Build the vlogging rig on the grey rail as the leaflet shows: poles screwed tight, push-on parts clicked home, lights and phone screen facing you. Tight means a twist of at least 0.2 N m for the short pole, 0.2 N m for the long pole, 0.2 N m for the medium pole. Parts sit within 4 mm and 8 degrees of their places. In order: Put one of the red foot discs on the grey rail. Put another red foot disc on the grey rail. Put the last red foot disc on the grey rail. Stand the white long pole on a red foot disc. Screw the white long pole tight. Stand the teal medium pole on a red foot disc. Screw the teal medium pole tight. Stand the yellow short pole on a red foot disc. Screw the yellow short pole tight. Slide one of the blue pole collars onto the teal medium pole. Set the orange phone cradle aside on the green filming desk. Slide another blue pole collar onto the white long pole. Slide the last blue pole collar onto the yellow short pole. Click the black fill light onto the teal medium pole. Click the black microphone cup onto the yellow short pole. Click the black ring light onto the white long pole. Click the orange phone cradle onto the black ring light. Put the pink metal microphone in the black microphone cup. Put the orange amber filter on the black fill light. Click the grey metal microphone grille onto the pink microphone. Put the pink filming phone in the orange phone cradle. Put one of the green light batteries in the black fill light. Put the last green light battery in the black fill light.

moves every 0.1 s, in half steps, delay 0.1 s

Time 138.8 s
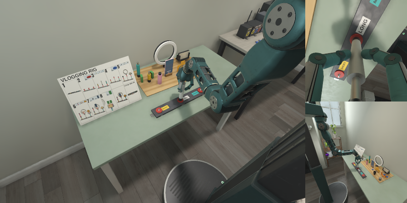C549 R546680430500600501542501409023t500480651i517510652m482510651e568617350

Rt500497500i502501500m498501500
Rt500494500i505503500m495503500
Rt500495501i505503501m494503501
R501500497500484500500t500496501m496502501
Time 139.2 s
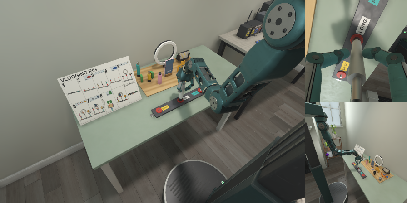C549 R546680430500600501541501409031t500476651i520512651m479512651e567617349

R501500497497446499500t500498501i503501501
R502500499497416499500t500498501
R501500502500402500500
R501500504501398502500
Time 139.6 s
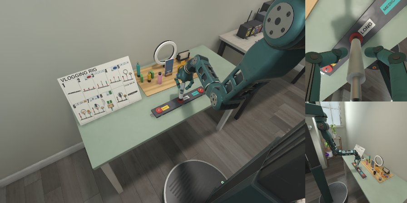C549 R546680430500600500582500443038t500473652i524514652m476514652e569616355

R499500503501396502500
R499500503500396500500
R501498502500396500500
R500498500498396501500
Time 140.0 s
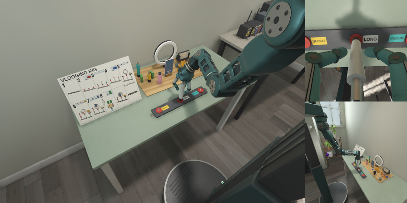C549 R546680430500600500600500509038t500472653i524514652m476514652e569612365

R500500500498398501500
R498500501500398500500
R498498501500398500500
R498498501499396498500
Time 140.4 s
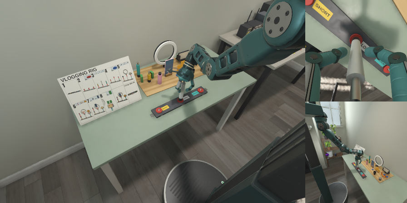C549 R546680430499600500565500576038t500472653i524514652m476514652e566603380

R500498500499396498500
R499498498500396500500
R499500498500398500500
R499500498500398500500
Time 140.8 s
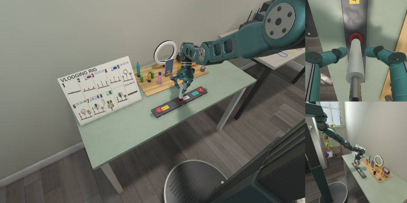C549 R546680430500600500492500600038t500472653i524514652m476514652e559592391

R499498498500396500500
R499500498499398498500
R499500498502398499500
R500500500502396499500
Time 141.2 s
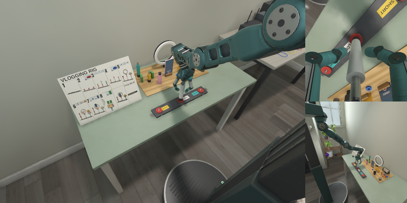C549 R546680430500600500424500565038t500472653i524514652m476514652e553595386

R501500497500396500500
R499500498500398500500
R501502497500398500500
R502500499502398499500
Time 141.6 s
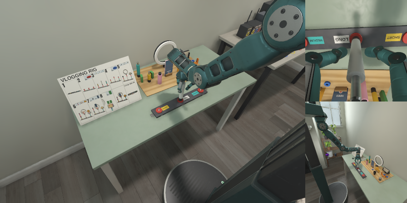C549 R546680430500600500400500492038t500472653i524514652m476514652e553606372

R502500499502396499500
R499500498500398500500t500504500i497498500m502499500
R501500497500398500500t500510500i492495500m507496501
R502500499500398500500t500511500i490494500m509495501
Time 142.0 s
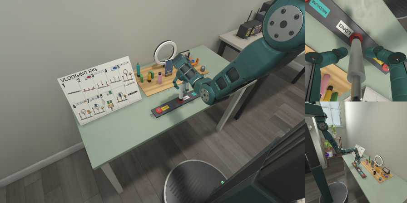C549 R546680430500600500435500424036t500474653i523513652m477513652e559614358

R502502499500400500500t500505498i494497498m505497498
R501500502501410502500t500513493i483490490m517490490
R501500502503446501500t500523486i472484479m527484480
R499498503503492501500t500528483i468481474m531482476
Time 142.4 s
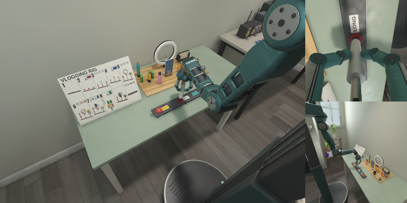C549 R546680430500600500498500400020t500481651i516509651m484509651e565617350

R498498501500544500500
R498496501500582500500t500524486i472483479m527484480
R498496501500600500500t500527484i469482476m530483477
R498496501500608500500
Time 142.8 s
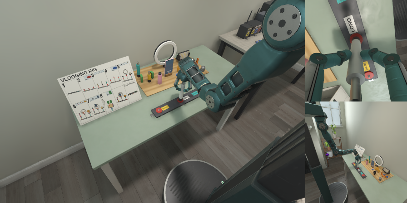C549 R546680430500600500461500408019t500482651i515509651m485509651e564617351

R498496501499610498500
R499496503499610498500
R499496503499610498500
R499496503501610497500
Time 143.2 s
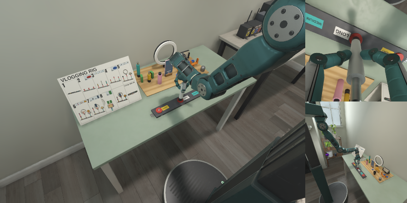C549 R546680430500600500406500465019t500482651i515509651m485509650e557612363

R499496503499610498500
R501496502500610500500
R501496502499612498500
R501496502499610498500
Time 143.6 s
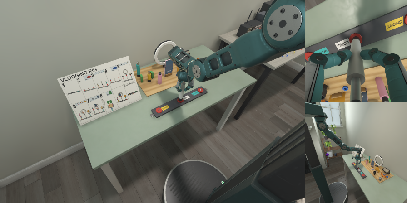C549 R546680430500600501411500545019t500482651i515509651m485509650e553602378

R500496500498610501500
R500496500498610501500
R500496500497610499500i470481475m529482477
R500496500498610501500t500524486i472483479m526484481
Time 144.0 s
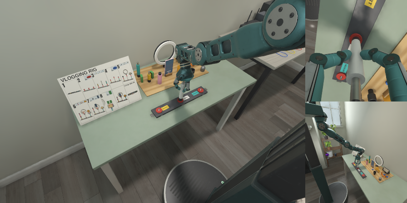C549 R546680430500600500472500596019t500482651i515509651m485509651e555592390

R500496500500610500500t500522488i476484482m523485484
R500496500500608500500t500525486i473482479m526483481
R500496500501610502500t500527483i469481475m529482477
R500496500501610502500i470481476m530481477
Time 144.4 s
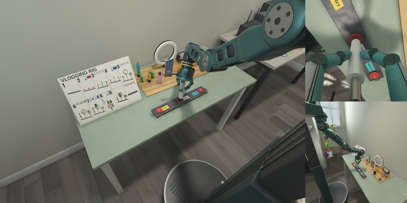C549 R546680430500600500551500586019t500482651i515508651m484509651e563597386

R500498500500610500500i470481476m530481477
R502498499500612500500i471481476m530481476
R501498497501612502500i472482477m530481476
R501498497501606502500i472482477m530480476
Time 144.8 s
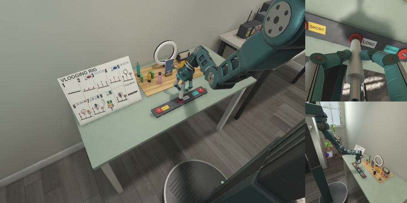C549 R546680431500600500599500511018t500481651i513507650m483510651e569611368

R497498495501570502500i473483478m531480475
R497498495500528500500i474483479m531480475
Ri474483479m531479475
Ri473483479m531479475
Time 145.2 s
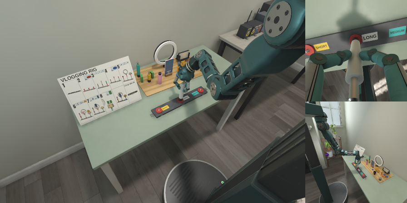C549 R546680431499600500598501481018t500482651i513507650m483510651e569613362

R497500495500504500500t500529482i471482476m533478472
R498500497500524500500t500530481i470481474m535477470
R498500497500546500500i470481474m535477470
R497500495500558500500i470481474m535477470
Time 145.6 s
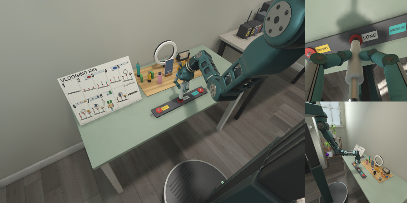C549 R546680431499600500595501470018t500483651i512507649m482510651e569614361

R495500493500558500500i471482475m535476470
R495500496500540500500i471482475m535476470
R497500495i470481474m536475468
Ri470481474m535475469
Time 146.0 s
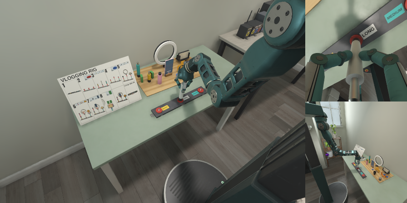C549 R546680431499600501581501442018t500483650i512507650m482510651e569616355

Rm535475469
Rt499524486i475485481m530480477
Rt500509495i490494494m513491493
Rt500499500i500500501m500500501
R495500493499502498500t500499500i501500500m499500500
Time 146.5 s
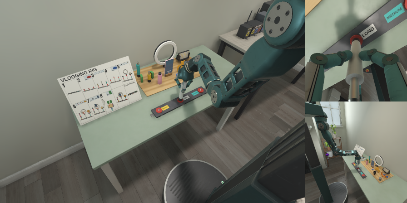C549 R546680431499600501581502441019t500483651i513508650m481511652e569616354

Rt500498500i501500500m499500500
Rt500498500i500500499m499501499
Rt500497500i500500498m498501499
hold
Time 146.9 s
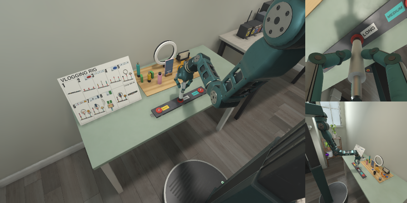C549 R546679431499600501580502441025t500480651i517510651m480512652e569616354

Rm499500500
hold
R500498500
R500482500
R500462500i498499499
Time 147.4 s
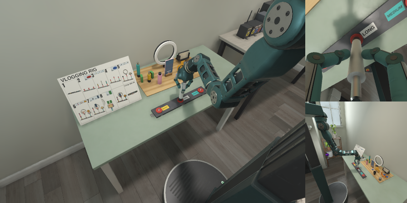C549 R546680430499600500581501441028t500479651i518510650m478512652e569616354

R502450499
R501444497
R500444500i498499499
R498444501t500498500i501501500m499501500
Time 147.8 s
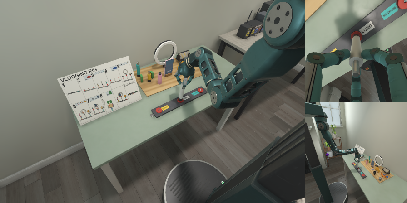C549 R546670430499600501581501441027t500479651i517510650m478512652e569616354

R501448502t500493501i507504502m496502501
R505452504501498497500i508505503
R521464513505486489500t500494501i507504502
R539480522508474480500i504503501m498501500
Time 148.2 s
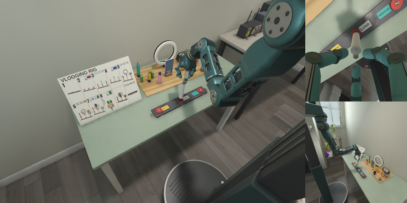C549 R546658430500600501581501441036t500473651i521512651m476514652e569616356

R556502529513460469500t500498501
R564522529517450462500
R565530524515442458500
R560528517512438458500
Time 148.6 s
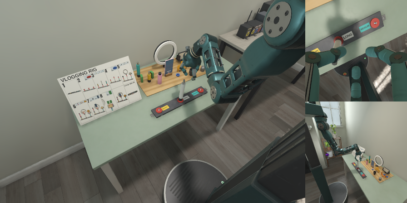C549 R558658436520597514593486466043t500470652i525515652m474515652e569615358

R554524512509434460500
R547524505503432462500
R536524500498430465500
R525524495495430467500
